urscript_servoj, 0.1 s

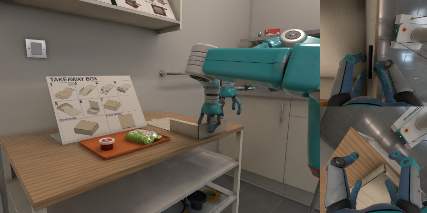R joints 119 32 -116 74 124 -73 -41, 539 -129 93, 1 -16 -99, -4 99 -16, 88, tips 0 -51 123, 51 0 123, 0 51 123, -52 0 123. L joints 100 25 -91 72 -77 76 -68, 521 31 29, 1 -1 -100, -67 -74 0, 15, tips 0 5 122, 21 0 119, 0 -23 120, -5 0 120. Torso joints 331. Base. Camera -19 758 275, 76 -63 -16, -64 -77 0
servoj([2.0824, 0.5595, -2.0292, 1.2934, 2.1629, -1.2753, -0.7160]) # right
rq_move(76) # right
set_thumb([0.000, -0.051, 0.123]) # right
set_index([0.051, 0.000, 0.123]) # right
set_middle([0.000, 0.051, 0.123]) # right
set_ring([-0.052, 0.000, 0.123]) # right
servoj([1.7511, 0.4450, -1.5825, 1.2537, -1.3517, 1.3226, -1.1810]) # left
rq_move(224) # left
set_thumb([0.000, 0.005, 0.122]) # left
set_index([0.021, 0.000, 0.119]) # left
set_middle([0.000, -0.023, 0.120]) # left
set_ring([-0.005, 0.000, 0.120]) # left
set_torso([0.331])
set_base([0.000, 0.000, 0.0000])

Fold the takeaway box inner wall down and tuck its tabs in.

servoj([2.0793, 0.5574, -2.0271, 1.3026, 2.1599, -1.2699, -0.7188]) # right
rq_move(74) # right
set_index([0.052, 0.000, 0.123]) # right
set_middle([0.000, 0.052, 0.123]) # right
set_ring([-0.052, 0.000, 0.124]) # right
servoj([1.7485, 0.4347, -1.5809, 1.2223, -1.3441, 1.3317, -1.1885]) # left
rq_move(254) # left
set_thumb([0.000, -0.014, 0.109]) # left
set_index([0.007, 0.001, 0.113]) # left
set_middle([0.001, -0.010, 0.114]) # left
set_ring([0.017, 0.000, 0.103]) # left
set_base([0.000, 0.000, -0.0001])
